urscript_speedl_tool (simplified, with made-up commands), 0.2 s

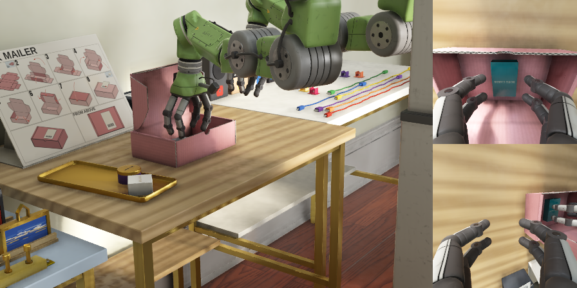R 67 418 1861, -22 94 -27, -61 -34 -71, 49, tips 18 -33 146, 18 32 147, -18 33 146, -18 -33 146. L -86 472 1676, -8 99 7, -64 0 -77, 65, tips 19 41 147, 18 -40 147, -18 -40 147, -18 40 147. Base. Camera 1316, -1 29 96, 100 3 0

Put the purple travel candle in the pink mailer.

right: speedl(in_tool([0.000, 0.000, 0.000, 0.00, 0.00, 0.00]), a=5)
right: rq_move(154)
right: set_thumb([0.000, 0.000, 0.000])
right: set_index([0.000, 0.000, 0.000])
right: set_middle([0.000, 0.000, 0.000])
right: set_ring([0.000, 0.000, 0.000])
left: speedl(in_tool([0.116, 0.026, -0.153, 0.00, 0.00, 0.00]), a=5)
left: rq_move(122)
left: set_thumb([0.000, 0.000, 0.000])
left: set_index([0.000, 0.000, 0.000])
left: set_middle([0.000, 0.000, 0.000])
left: set_ring([0.000, 0.000, 0.000])
set_base([0.000, 0.000, 0.00])
